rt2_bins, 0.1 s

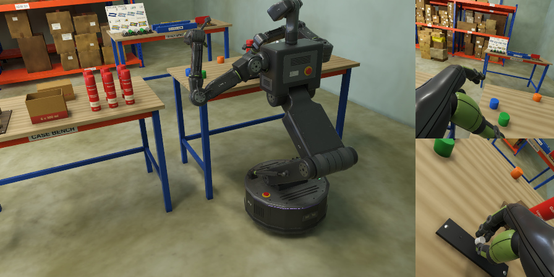R 394 58 860, 0 1 -100, 99 15 0, 7, tips 14 35 125, 24 57 126, 7 57 125, -10 40 61, -21 40 56. L 337 396 1093, 60 -56 -57, -80 -49 -36, 96, tips 15 12 123, 23 -106 124, 6 -106 125, -10 -40 66, -21 -39 59. Base. Camera -1461 1031 1472, 83 -30 -46, -37 -93 -6

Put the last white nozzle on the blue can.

0 134 117 142 128 128 124 255 129 128 128 128 128 128 128 128 128 128 128 127 128 128 128 128 128 128 128 128 128 0 128 128 128 128 128 128 128 128 128 128 128 128 128 128 128 128 128 128
